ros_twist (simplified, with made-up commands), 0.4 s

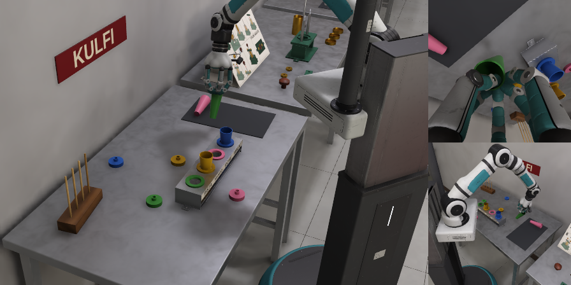R 509 314 167, -26 19 -95, -64 70 32, 0, tips 0 -10 145, 16 -2 144, 5 4 143, -6 4 143, -17 -3 144. Base. Camera -1091 1148 1123, 74 -39 -55, -44 -90 4

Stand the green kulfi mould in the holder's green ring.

twist: {linear: {x: -0.183, y: 0.139, z: 0.067}, angular: {x: -0.23, y: -0.16, z: -0.16}}
gripper: {position: 0.000}
thumb: {thumb_x: 0.000, thumb_y: 0.008, thumb_z: -0.008}
index: {index_x: -0.009, index_y: 0.001, index_z: -0.008}
middle: {middle_x: -0.006, middle_y: -0.008, middle_z: -0.008}
ring: {ring_x: 0.006, ring_y: -0.009, ring_z: -0.008}
little: {little_x: 0.012, little_y: 0.003, little_z: -0.008}
cmd_vel: {linear: {x: 0.000, y: 0.000}, angular: {z: 0.000}}
